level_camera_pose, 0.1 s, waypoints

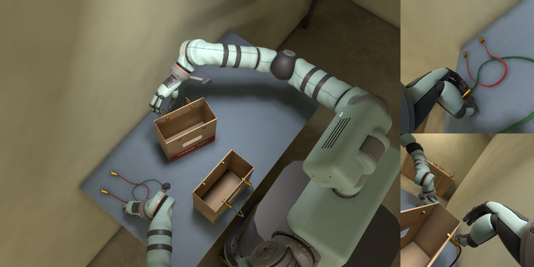R -111 1098 551, -18 91 -38, -76 -37 -54, 32, tips 13 17 104, 18 61 105, 3 62 105. L -207 1312 273, 0 100 0, 99 0 -11, 11, tips 14 -23 90, 15 -56 92, 5 -37 63. Base. Camera 1310, 0 92 39, 100 0 0
R472775388482591462424463446032t500500500i500500500m500500500 L448828318500600500599500489011t500500500i500500500m500500500 B500500500

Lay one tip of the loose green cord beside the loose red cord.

R472775388481591463424462447032i500499500m500501500 L448829318500600500599500488008t501497500i500503500m499500500
